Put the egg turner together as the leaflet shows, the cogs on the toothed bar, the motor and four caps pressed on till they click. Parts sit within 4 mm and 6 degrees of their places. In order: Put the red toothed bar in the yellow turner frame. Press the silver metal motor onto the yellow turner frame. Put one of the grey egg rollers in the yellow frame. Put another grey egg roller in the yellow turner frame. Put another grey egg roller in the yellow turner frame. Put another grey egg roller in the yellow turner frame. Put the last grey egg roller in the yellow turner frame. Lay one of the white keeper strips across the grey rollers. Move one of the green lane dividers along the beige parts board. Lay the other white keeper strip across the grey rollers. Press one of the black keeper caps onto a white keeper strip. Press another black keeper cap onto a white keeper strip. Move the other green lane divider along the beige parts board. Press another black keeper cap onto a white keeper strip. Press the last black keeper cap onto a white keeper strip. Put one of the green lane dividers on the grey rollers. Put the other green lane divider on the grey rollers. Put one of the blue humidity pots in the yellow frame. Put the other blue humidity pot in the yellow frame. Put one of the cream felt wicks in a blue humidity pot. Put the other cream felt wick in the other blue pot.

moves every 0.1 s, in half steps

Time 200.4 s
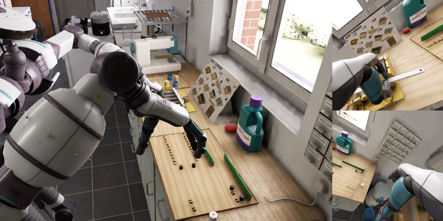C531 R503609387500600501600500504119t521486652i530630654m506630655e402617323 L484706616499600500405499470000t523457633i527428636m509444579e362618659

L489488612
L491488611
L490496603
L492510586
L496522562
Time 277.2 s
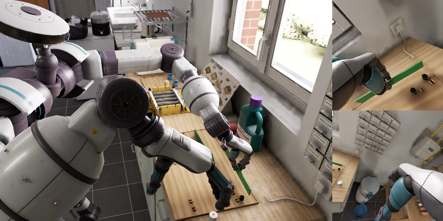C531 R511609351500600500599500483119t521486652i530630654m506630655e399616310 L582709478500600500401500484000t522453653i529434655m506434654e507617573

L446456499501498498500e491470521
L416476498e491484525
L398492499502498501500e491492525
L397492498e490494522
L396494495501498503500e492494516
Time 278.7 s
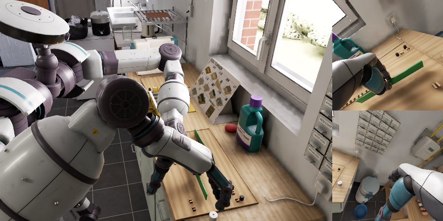C531 R511609351500600500599500483119t521486652i530630654m506630655e399616310 L537716476500600500402500480000t522453653i529434655m506434654e505621579

hold
hold
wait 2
Lt502483494m500505498
hold
hold
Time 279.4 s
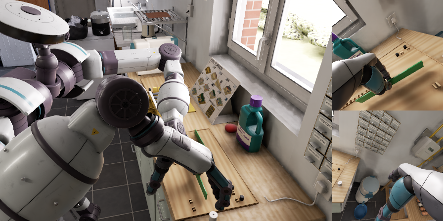C531 R511609351500600500599500483119t521486652i530630654m506630655e399616310 L537715476500600500402500480000t521453653i529434655m505434654e504621579

hold
hold
L500502500499498497500
hold
L497502501499498497500
L499502502499498497500
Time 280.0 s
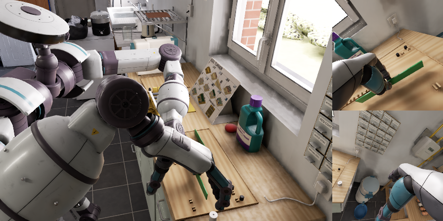C531 R511609351500600500599500483119t521486652i530630654m506630655e399616310 L537716476502600500402501479000t521453653i529434655m505434654e505621579

L499504502498498496500
hold
L500506500499498497500
L500508500
L500512500
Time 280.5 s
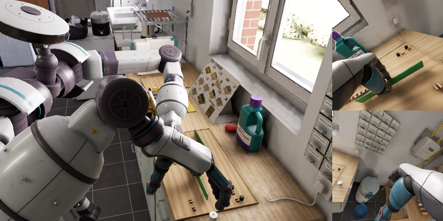C531 R511609351500600500599500483119t521486652i530630654m506630655e399616310 L537717477504600499403503478000t521453653i529434655m505434654e504623579

L500510500
L500512500
L500512500
L500512500
L500500500
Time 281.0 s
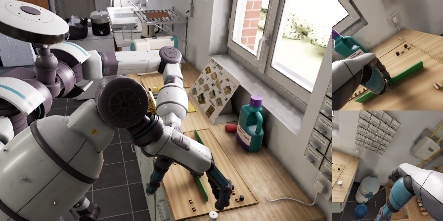C531 R511609351501600500599500483119t521486652i530630654m506630655e399616310 L537719476504600499403504478000t521453653i529434655m505434654e504624579

hold
hold
hold
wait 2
L500500500
Lt502487496i500509497m501503499
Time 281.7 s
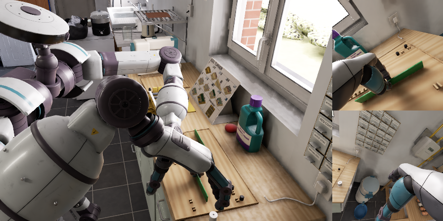C531 R511609351500600500599500483119t521486652i530630654m506630655e399616310 L537719476504600499403503478000t521453653i529434655m505434654e504625579

Lt501496499i500503499m500501500
Lt500501500i500500499m499500500
Li500499500m500499500
hold
L500500500t500501500i500499500m500499500
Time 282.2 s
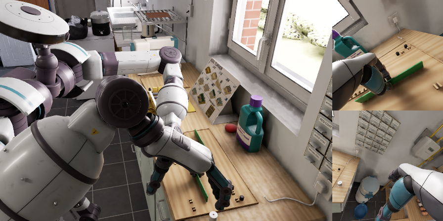C531 R511609351500600500599500483119t521486652i530630654m506630655e399616310 L537719476504600499403503478002t521455653i529432655m505432655e504625579

Lt500503500i500497500m500497500
Lt500507500i500490500m500491500
Lt500507500i500491500
Lt500504500i500494500
Lt500500501i501499500
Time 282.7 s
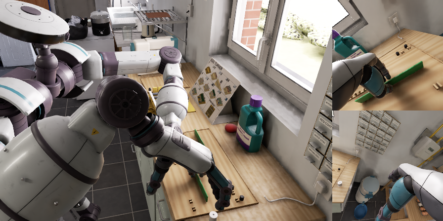C531 R511609351500600500599500483119t521486652i530630654m506630655e399616310 L537719476504600499403503478018t521462653i529423655m505424655e504625579

Lt500499500
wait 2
L500490500
L501476498t500502500i500498500m500498500
L510454495500502500500t500505500i500494500m500495500
L525444487t500505500m500494500e503464499
